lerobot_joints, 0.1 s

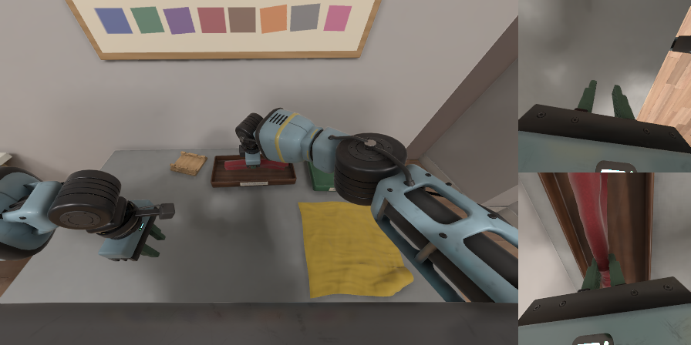R joints 108 -7 -105 41 -97 65 -41, 663 23 58, 29 1 -96, -96 -6 -29, 16. L joints 103 67 -90 140 79 -84 -17, 330 253 111, 0 -5 -100, -100 0 0, 30. Torso joints 423. Base. Head 0 49. Camera 183 0 548, 66 0 -75, 0 -100 0
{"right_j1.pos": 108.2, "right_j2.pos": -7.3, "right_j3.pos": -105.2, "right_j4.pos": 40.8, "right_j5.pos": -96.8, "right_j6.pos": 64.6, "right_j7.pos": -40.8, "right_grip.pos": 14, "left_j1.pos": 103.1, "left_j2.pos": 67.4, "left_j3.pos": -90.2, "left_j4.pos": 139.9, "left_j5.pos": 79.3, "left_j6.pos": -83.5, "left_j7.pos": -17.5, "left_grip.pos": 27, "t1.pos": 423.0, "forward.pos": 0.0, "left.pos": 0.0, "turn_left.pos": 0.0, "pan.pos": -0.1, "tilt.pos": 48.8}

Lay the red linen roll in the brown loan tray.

{"right_j1.pos": 107.0, "right_j2.pos": -5.6, "right_j3.pos": -106.7, "right_j4.pos": 45.2, "right_j5.pos": -98.9, "right_j6.pos": 62.6, "right_j7.pos": -36.8, "right_grip.pos": 7, "left_j1.pos": 103.1, "left_j2.pos": 67.4, "left_j3.pos": -90.2, "left_j4.pos": 139.9, "left_j5.pos": 79.3, "left_j6.pos": -83.5, "left_j7.pos": -17.4, "left_grip.pos": 27, "t1.pos": 423.0, "forward.pos": -0.1, "left.pos": 0.0, "turn_left.pos": 0.0, "pan.pos": 0.0, "tilt.pos": 48.7}
